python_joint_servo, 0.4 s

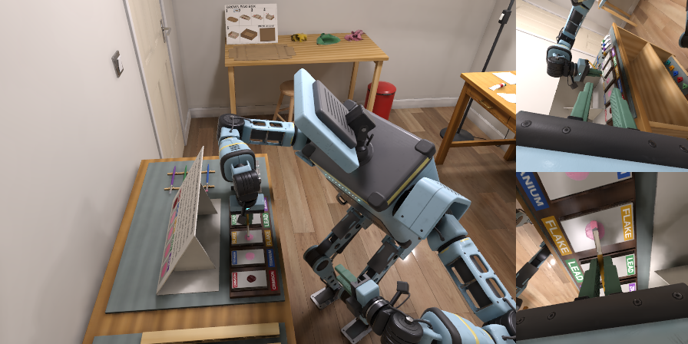R joints 138 33 -95 108 -77 99 14, 468 -155 87, -9 -16 -98, 87 -49 0, 8. L joints 70 72 -24 114 -29 71 -149, 417 231 192, -13 -97 -21, -12 22 -97, 28. Torso joints 258. Base. Camera 887 565 972, -42 -65 -63, -83 55 -1
right.servo_j([2.413, 0.581, -1.656, 1.893, -1.346, 1.729, 0.248])
right.gripper.move(0.008)
left.servo_j([1.222, 1.249, -0.416, 1.994, -0.504, 1.240, -2.603])
left.gripper.move(0.028)
torso.move(0.258)
base.move(0.000, 0.000, 0.000)

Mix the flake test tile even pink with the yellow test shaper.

right.servo_j([2.429, 0.670, -1.669, 1.988, -1.343, 1.722, 0.252])
right.gripper.move(0.007)
left.servo_j([1.220, 1.248, -0.416, 1.993, -0.504, 1.241, -2.605])
